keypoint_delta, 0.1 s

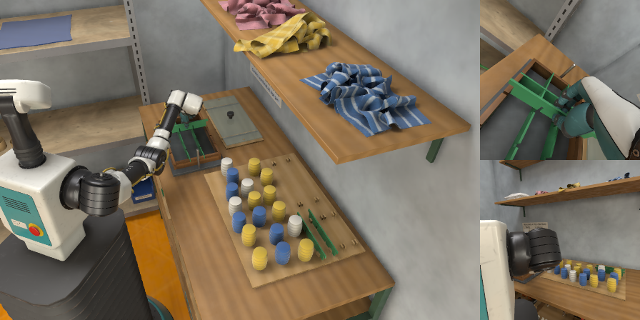R -242 1027 1434, -4 99 10, -34 -10 94, 0, tips 15 39 122, 23 52 125, 5 52 124, -9 40 60, -20 38 54. Base. Camera 1116, 0 65 76, 100 0 0

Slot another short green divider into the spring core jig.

R499504500497499502497499502t504530484i496483491m500485491r500500500l500500500 B500500500
